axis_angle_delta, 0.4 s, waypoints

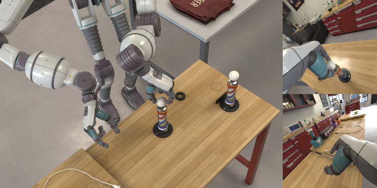R 741 -362 145, 68 36 -64, 47 -88 0, 38, tips 21 18 153, 21 98 155, 9 54 93. L 741 -111 213, 1 0 -100, -61 -79 -1, 23, tips 21 -28 153, 22 -86 155, 9 -56 78. Base. Camera 1676 -664 1565, -57 28 -77, 51 86 -6

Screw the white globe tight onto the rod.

right position: 0.0 0.0 0.0; gripper: 3.8; thumb: 0.0 0.0 0.0; index: 0.0 0.0 0.0; middle: 0.0 0.0 0.0
left position: 0.0 0.0 0.1; rotation: 0.00 0.00 -1.00 32.1; gripper: 0.8; thumb: 0.2 -1.9 -0.4; index: 0.3 1.9 -0.5; middle: 0.0 0.0 0.0
base: 0.0 0.0 0.0
